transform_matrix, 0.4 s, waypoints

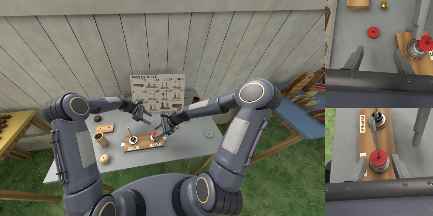R 408 -32 89, 0 70 -71, 100 0 0, 51. L 523 4 84, -14 -69 -71, -98 19 1, 61. Base. Camera 53 -13 696, 67 -11 -73, -15 -99 0
right matrix: -0.001 1.000 0.000 0.408 0.710 0.001 0.704 -0.032 0.704 0.001 -0.710 0.089; gripper: 0.051
left matrix: -0.128 -0.982 -0.139 0.523 -0.694 0.189 -0.695 0.004 0.708 0.007 -0.706 0.084; gripper: 0.061
base: 0.000 0.000 0.000

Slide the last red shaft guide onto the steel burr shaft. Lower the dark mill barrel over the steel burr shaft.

right matrix: 0.043 0.998 0.041 0.424 0.708 -0.059 0.703 -0.077 0.705 -0.001 -0.710 0.144; gripper: 0.076
left matrix: -0.176 -0.967 -0.182 0.531 -0.685 0.253 -0.683 -0.059 0.707 0.004 -0.707 0.068
